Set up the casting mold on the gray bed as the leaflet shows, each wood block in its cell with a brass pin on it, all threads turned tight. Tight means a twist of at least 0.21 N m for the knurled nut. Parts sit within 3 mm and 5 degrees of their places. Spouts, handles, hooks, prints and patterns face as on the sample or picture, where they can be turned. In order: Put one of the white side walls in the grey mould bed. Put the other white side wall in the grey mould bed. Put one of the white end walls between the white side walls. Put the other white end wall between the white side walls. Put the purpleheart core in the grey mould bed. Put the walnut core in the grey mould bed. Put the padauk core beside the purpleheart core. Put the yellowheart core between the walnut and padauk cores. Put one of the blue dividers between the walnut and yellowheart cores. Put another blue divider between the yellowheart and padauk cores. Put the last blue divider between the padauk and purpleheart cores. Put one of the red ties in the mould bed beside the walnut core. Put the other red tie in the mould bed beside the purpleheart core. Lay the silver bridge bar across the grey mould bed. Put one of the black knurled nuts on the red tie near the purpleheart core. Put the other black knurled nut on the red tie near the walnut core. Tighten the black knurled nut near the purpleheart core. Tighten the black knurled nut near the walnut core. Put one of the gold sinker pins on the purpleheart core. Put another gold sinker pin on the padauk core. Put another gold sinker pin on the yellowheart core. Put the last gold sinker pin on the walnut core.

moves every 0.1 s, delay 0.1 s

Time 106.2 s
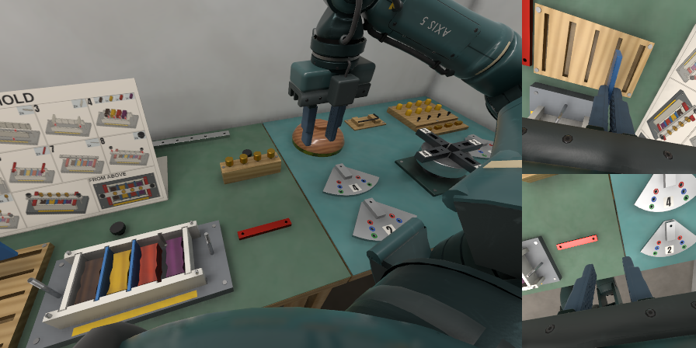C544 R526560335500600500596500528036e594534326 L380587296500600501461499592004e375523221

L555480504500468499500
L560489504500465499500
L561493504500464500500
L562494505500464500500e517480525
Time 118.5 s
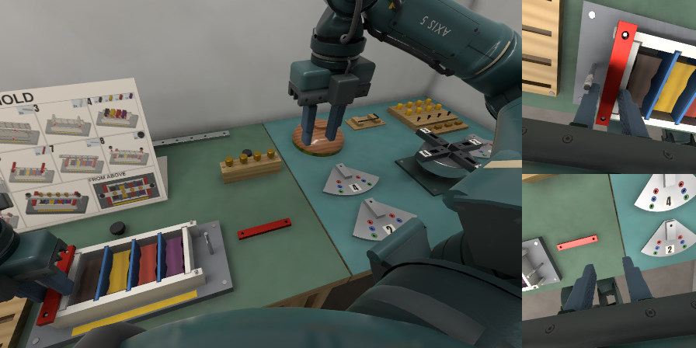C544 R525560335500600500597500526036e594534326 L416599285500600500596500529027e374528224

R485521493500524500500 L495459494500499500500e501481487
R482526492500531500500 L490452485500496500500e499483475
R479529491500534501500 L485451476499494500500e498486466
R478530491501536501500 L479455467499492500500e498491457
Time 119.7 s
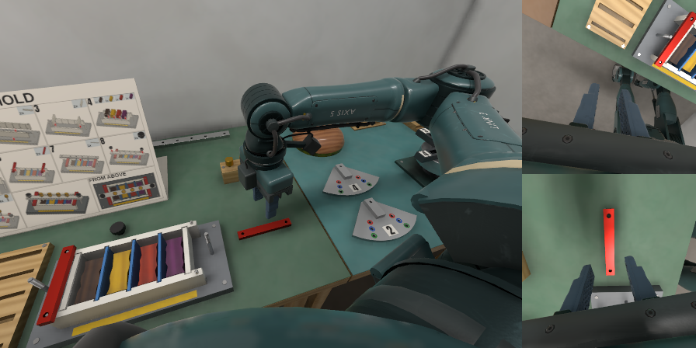C544 R501597325500600500543500410042e575544337 L395559253501600500585499553027e375526183

R496516499500507500500 Le500500498
R499507500
R500503500
hold
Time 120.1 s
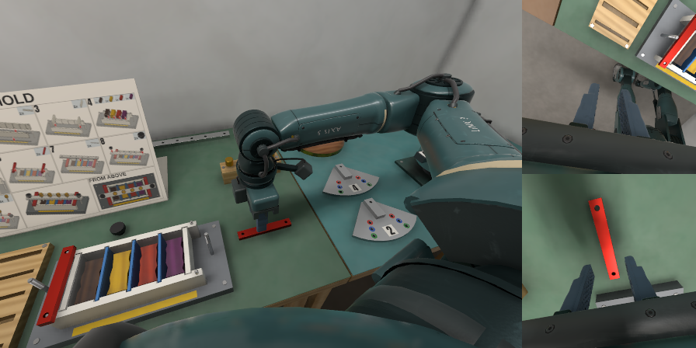C544 R498605324500600500529500404042e572546338 L394560252501600500584499554027e375527182

hold
R500505500
R500512500
R500520500
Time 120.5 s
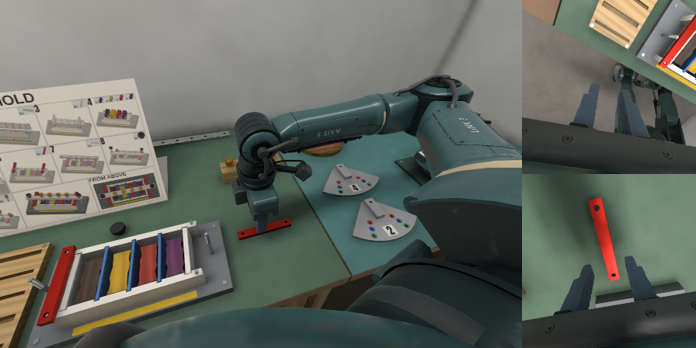C544 R498606324500600500529500404042e571547338 L394560252501600500584499554027e375527182

R500525500
R500523500
R500516500
R500508500
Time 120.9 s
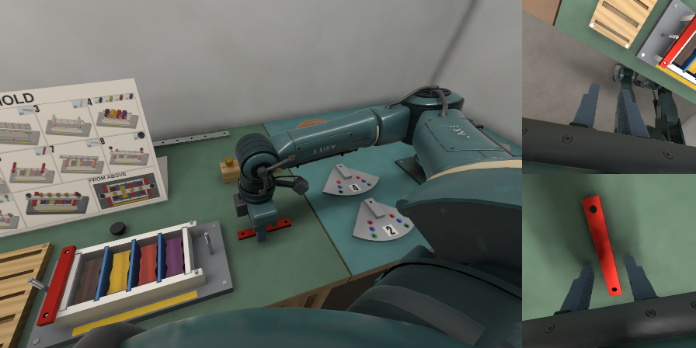C544 R498615324500600500529500404042e571551338 L394560252501600500584499554027e375527182

hold
hold
R500499500500500500460
R500499500500500500460
R500500500500500500460
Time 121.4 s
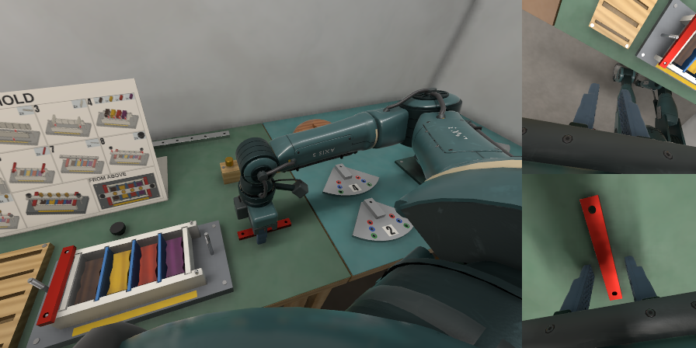C544 R498617324500600500529500404042e571552338 L394560252501600500584499554027e375527182

hold
hold
hold
hold
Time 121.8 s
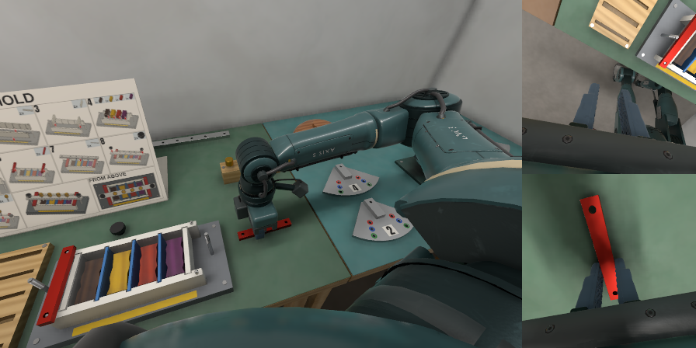C544 R498617324500600500529500404017e571552338 L394560252501600500584499554027e375527182

hold
R500493500
R500485500
R500471500
R500459500
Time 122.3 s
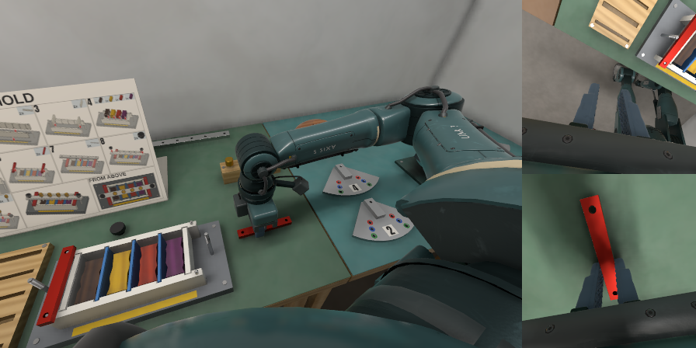C544 R498614324500600500529500404017e571551338 L394560252501600500584499554027e375527182

R497454498500495500500
R492457494500487500500
R485466489500476499500
R479475484500467499500e470487509
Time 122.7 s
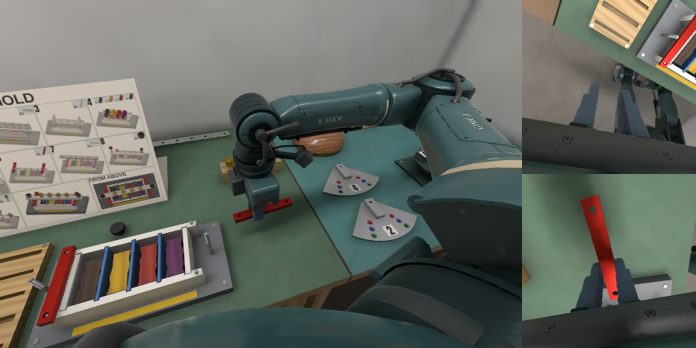C544 R497596322499600500538500407017e570544339 L394560252501600500584499554027e375527182

R476484482500464500500e468490508
R475488481500463500500e467493506
R476490482500463500500e466494504
R476491482499462500500
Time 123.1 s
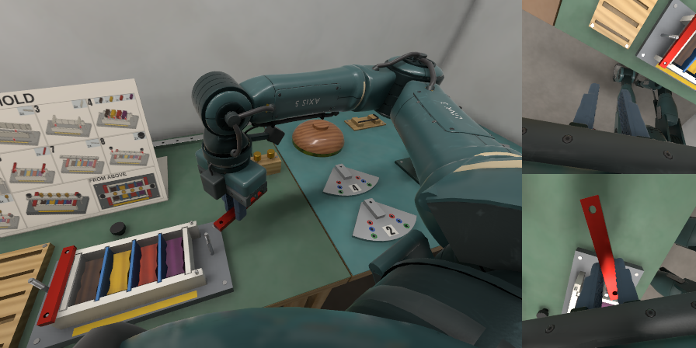C544 R487587315500600500579500439017e556539342 L394560252501600500584499554027e375527182

R476491481499462500500
R476492482500463500500
R477497482500464500500
R479505484500467500500
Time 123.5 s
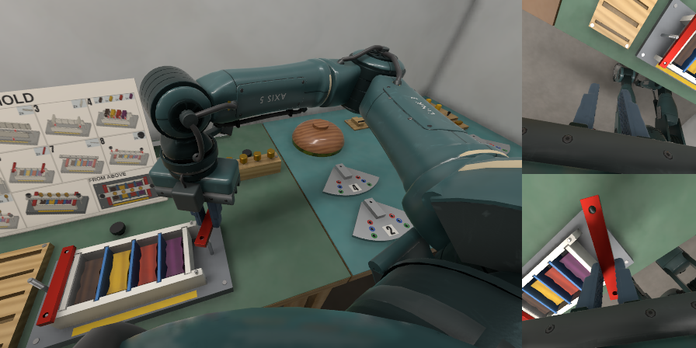C544 R476583307500600500600500491017e541538343 L394560252501600500584499554027e375527182

R485519488500476500500
R492528493500486501500
R497526497500494501500
R499518499
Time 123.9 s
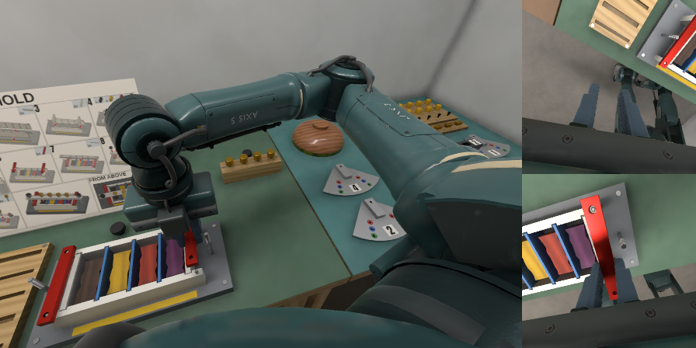C544 R470588302501600500597499525017e532542342 L394560252501600500584499554027e375527182

R500510500500500500500
hold
hold
R500499500
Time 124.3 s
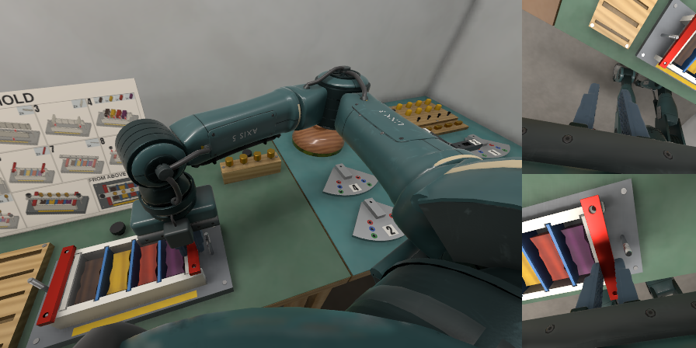C544 R469595302500600500596500529017e532545342 L394560252501600500584499554027e375527182

R500500500
R500502500
R500505500501499500500
R500507500
R500508500
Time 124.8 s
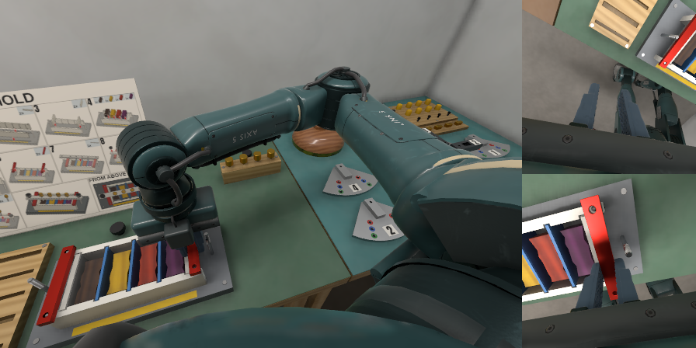C544 R469596302500600500596500529017e532545342 L394560252501600500584499554027e375527182

R500508500
R500507500
R500505500
hold
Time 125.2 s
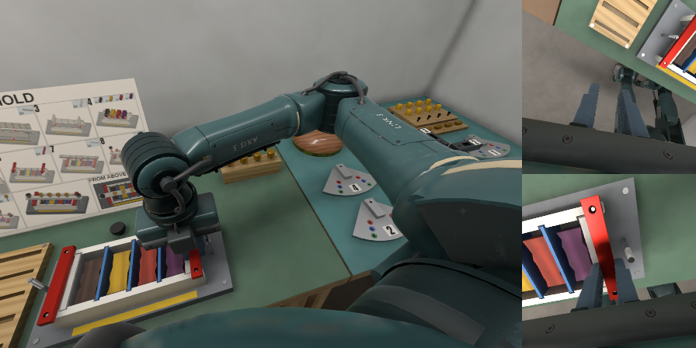C544 R469599302500600501596500529017e532547342 L394560252501600500584499554027e375527182

hold
R500500500500500500510
hold
hold
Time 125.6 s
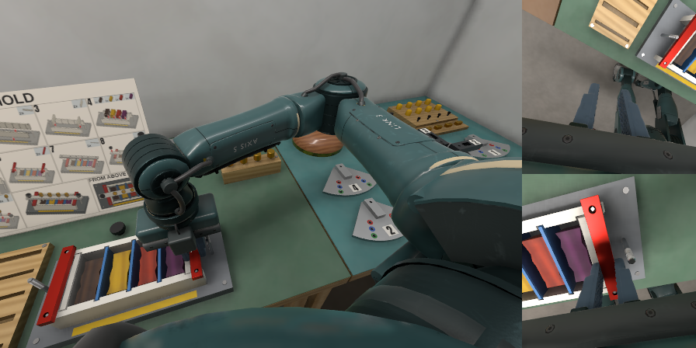C544 R469600302500600501596500529020e532547342 L394560252501600500584499554027e375527182

hold
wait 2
R500493500
R500484500
R501472501500501500500
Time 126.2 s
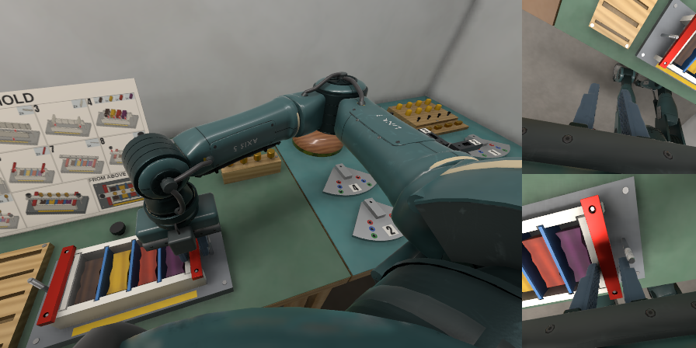C544 R469599302500600501596500529027e532547342 L394560252501600500584499554027e375527182

R503466503500502500500
R511473511500508500500
R521485521500515500540
R533495532500524500540
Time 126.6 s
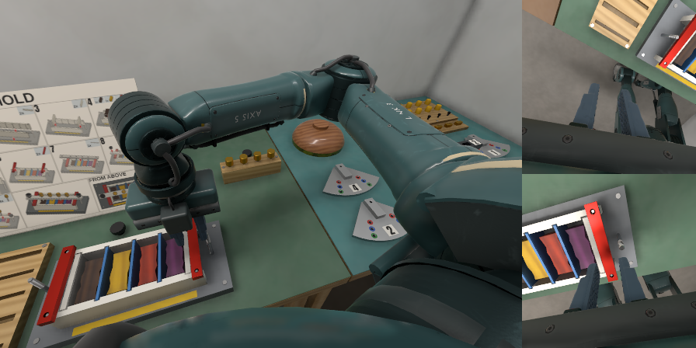C544 R472587304500600501597500524027e535540342 L394560252501600500584499554027e375527182

R541500540500530500540e559499499
R546502544500533500540e566499494
R546502545500533500540e563499488
R546502545500534500536
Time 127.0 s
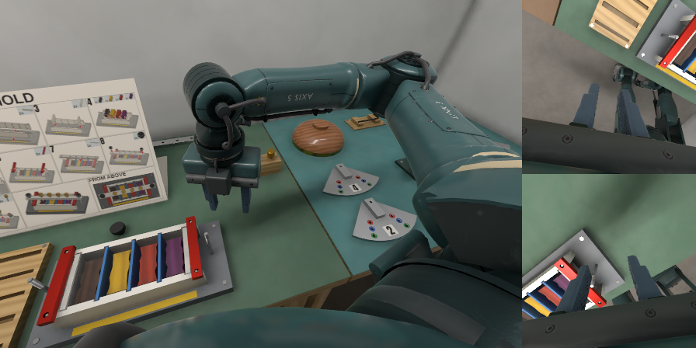C544 R488586320499600501598501483054e559540342 L394560252501600500584499554027e375527182

R546501545500534500500
R546501545500533500500
R543502542500531500500
R535506534500526499500
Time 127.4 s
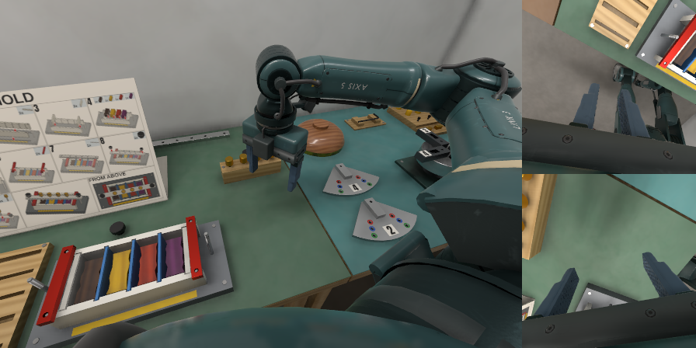C544 R506586337499600500581501442085e583540333 L394560252501600500584499554027e375527182

R526511525500519499500
R514515514500510500500
R505515505
R501510501
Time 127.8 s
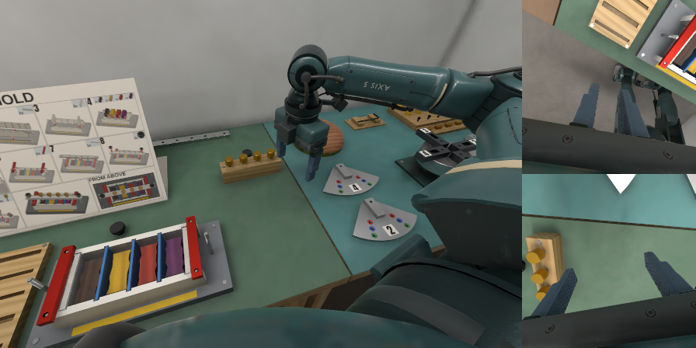C544 R520590350499600500556500417090e591541328 L394560252501600500584499554027e375527182

R500503500500500499500
hold
hold
B500500501
